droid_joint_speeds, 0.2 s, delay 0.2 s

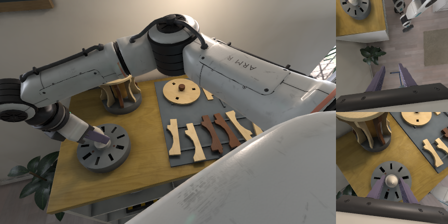R joints 91 -5 -102 73 82 -94 143, 482 11 95, 16 -30 -94, -90 -44 -1, 50. L joints 107 74 -88 97 97 -107 98, 420 430 260, 0 0 -100, -96 29 0, 49. Torso joints 379. Base. Head -32 50. Camera 135 -41 533, 54 -34 -77, -53 -85 0

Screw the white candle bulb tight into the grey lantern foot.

[0.04, -0.01, 0.04, 0.00, 0.03, -0.05, 0.00, 0.60, -0.03, -0.05, 0.01, 0.07, 0.02, 0.04, 0.12, 0.62, 0.001, 0.000, 0.000, 0.00, 0.00, 0.00]
